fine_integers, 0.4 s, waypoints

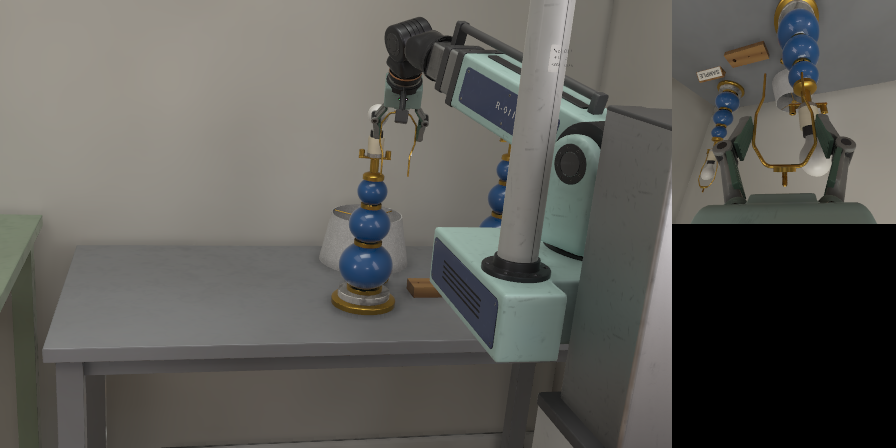R 618 157 1119, 49 -12 -86, 22 98 -1, 75. Base. Camera -983 609 1412, 94 -20 -29, -18 -98 7
61810,15744,111917,2857,26003,-883,7456,0,0,0

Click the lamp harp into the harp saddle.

67108,18780,117146,2194,25130,-827,6471,1,19,0
